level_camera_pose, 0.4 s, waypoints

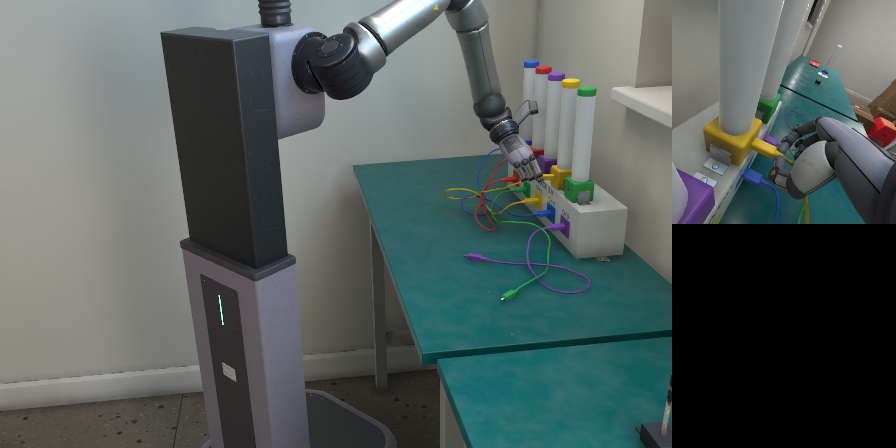R 412 531 1478, 46 89 -1, -1 0 -100, 0, tips 14 31 90, 17 45 92, 6 37 53, -8 37 47. Base. Camera 653, -2 38 92, 100 5 0
R603633619546589499499500400000t500500500i500500500m500500500r500500500 B500500500

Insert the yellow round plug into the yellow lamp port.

R603633619545589499499500400007t501495500i498508500m499500508r500497507
